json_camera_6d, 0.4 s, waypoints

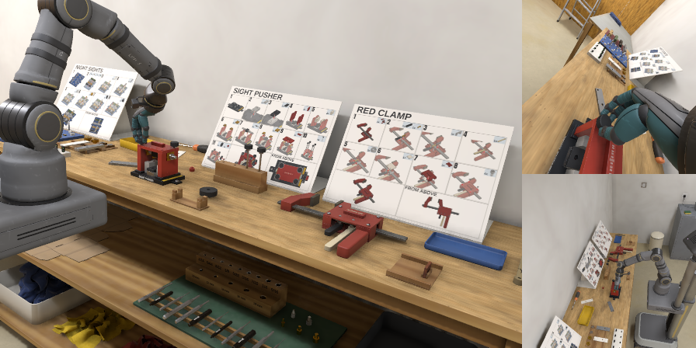R -359 -104 1340, -7 96 28, -64 -26 73, 14, tips 8 26 103, 20 53 105, 3 53 105. Base. Camera 422, 7 -96 -28
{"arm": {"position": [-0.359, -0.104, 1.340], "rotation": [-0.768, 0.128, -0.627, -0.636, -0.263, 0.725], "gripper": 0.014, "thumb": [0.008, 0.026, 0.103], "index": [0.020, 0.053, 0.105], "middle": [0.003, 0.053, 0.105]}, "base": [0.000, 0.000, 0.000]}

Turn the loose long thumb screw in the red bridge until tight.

{"arm": {"position": [-0.359, -0.105, 1.340], "rotation": [-0.913, 0.058, -0.405, -0.404, -0.286, 0.869], "gripper": 0.000, "thumb": [0.022, 0.054, 0.090], "index": [0.017, 0.038, 0.099], "middle": [0.005, 0.040, 0.099]}, "base": [0.000, 0.000, 0.000]}
